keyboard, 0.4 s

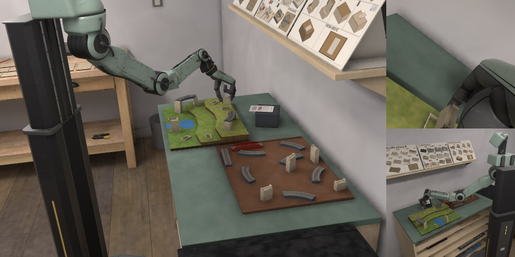R 119 771 2032, 1 100 -1, 99 -1 11, 19, tips 20 30 149, 20 83 150, 8 54 76, -14 51 67. Base. Camera 876, -3 42 91, 100 6 0

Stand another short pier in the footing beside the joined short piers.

> a3 f17 w5 x15
